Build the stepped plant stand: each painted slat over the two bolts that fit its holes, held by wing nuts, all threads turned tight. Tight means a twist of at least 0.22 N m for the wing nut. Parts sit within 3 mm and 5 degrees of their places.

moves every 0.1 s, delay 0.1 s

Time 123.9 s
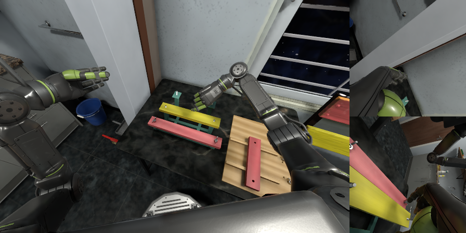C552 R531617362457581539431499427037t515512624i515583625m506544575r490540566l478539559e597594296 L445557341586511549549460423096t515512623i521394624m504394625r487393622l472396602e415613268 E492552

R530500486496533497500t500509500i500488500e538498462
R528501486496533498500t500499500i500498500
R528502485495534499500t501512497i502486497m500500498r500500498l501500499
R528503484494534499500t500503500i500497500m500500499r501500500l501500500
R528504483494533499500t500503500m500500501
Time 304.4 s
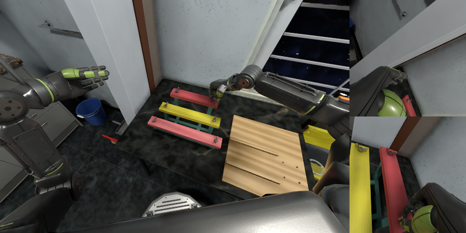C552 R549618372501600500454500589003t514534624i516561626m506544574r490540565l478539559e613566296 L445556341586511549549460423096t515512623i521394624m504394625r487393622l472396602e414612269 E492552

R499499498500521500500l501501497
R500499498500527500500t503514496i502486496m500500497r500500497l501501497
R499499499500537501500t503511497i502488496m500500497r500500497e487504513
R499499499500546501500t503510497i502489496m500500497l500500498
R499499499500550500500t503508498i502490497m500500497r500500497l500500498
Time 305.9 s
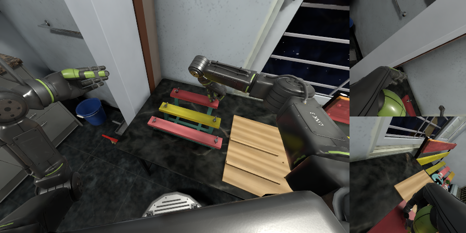C552 R549618373501600501600499497001t505536623i517558625m507545563r490542556l478542551e578562320 L445556341586511549549460423096t515512623i521394624m504394625r487393622l472396602e414612269 E492552

Rt511514496i501487495
hold
hold
R500498498499489501500t511512497i500490496m500500501e506487500
R500497498498476501500t510498501i499503500m500499504r500499502l501498502e514476498
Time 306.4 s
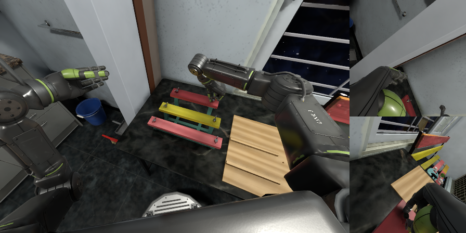C552 R549618373501600501600499499001t505536623i517558625m507545563r490542556l478542551e579559321 L445556341586511549549460423096t515512623i521394624m504394625r487393622l472396602e414612269 E492552

R500495498498472501500t507478502i498522501m500497506r500498506l501498506
R500491498499473501500t506470501i498530500m500499509r500498509e518485494
R500485499500477501500t506469500i498530499l500499504
R500480499500481500500t504483499i500514499m499501506r500500504
R499477496502481498500t502495500i500504500r500500502l500500502
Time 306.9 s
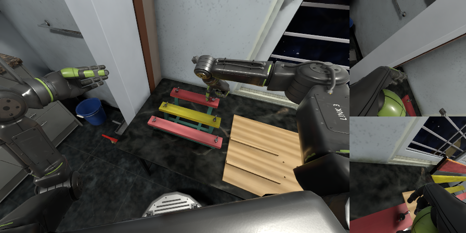C552 R549611373500600499590500544049t515503624i515591625m507544573r490540565l478539557e588550318 L445555341586511549549460423096t515512623i521394624m504394625r487393622l472396602e414612270 E492552

R499475492504479496500i500499500
R499473489505476494500
R499471488506474494500i500499500l500500501
R500471488507473495500e525484482
R500471488508473495500e528489479
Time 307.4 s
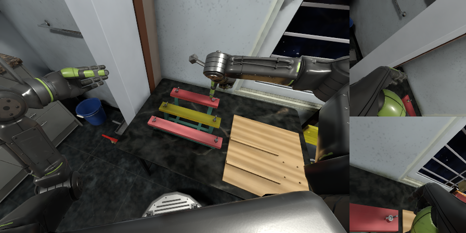C552 R549599369507599509565489575048t515504625i515590625m506544575r490540566l478540559e597544313 L445556341586511549549460423096t515512623i521394624m504394625r487393622l472396602e414612270 E492552

R500473488509472496500l501499501e528495476
R500475487509472497500e530499472
R501478488509474498500
R501483489508476499500
R500494492506482499500
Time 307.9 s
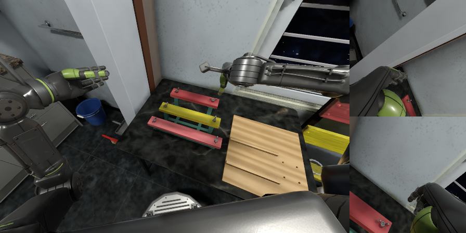C552 R549586363502596529516471594048t515504625i515589625m506544575r490540566l479539560e615542295 L445556341586511549549460423096t515512623i521394624m504394625r487393622l472396602e414612269 E492552

R500502494504488500500
R499505497
R499502499500498500500
R499499499
hold
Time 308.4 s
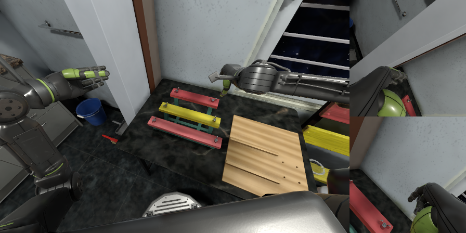C552 R549587362499595532505468594048t515504625i515589625m506544575r490540566l479539560e619544291 L445556342586511549549460423096t515512623i521394624m504394625r487393622l472396602e414612269 E492552

hold
hold
hold
hold
hold
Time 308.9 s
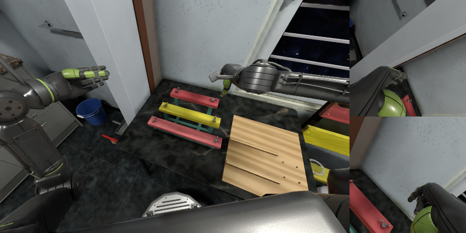C552 R549587362499595532505468594048t515504625i515589625m506544575r490540566l479539560e619544291 L445556341586511549549460423096t515512623i521394624m504394625r487393622l472396602e414612269 E492552

hold
hold
hold
hold
hold
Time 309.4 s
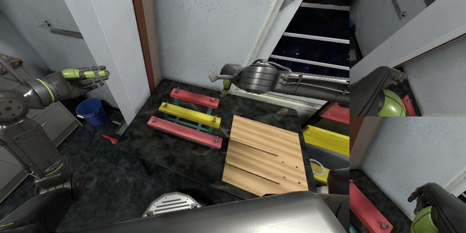C552 R549587362499595532505468594048t515504625i515589625m506544575r490540566l479539560e619544291 L445556342586511549549460423096t515512623i521394624m504394625r487393622l472396602e414612269 E492552

done
